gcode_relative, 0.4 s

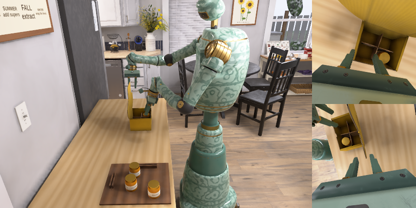R 558 -139 1093, -1 38 -93, 100 5 1, 34. L 434 63 991, 37 4 -93, 15 -99 2, 53. Base. Camera 238 1349 1597, 9 -91 -39, -100 -9 -3

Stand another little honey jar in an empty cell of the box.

T2 G91 G1 X-16.2 Y90.2 Z1.2 A0.0 B-0.1 C4.6 S53.4
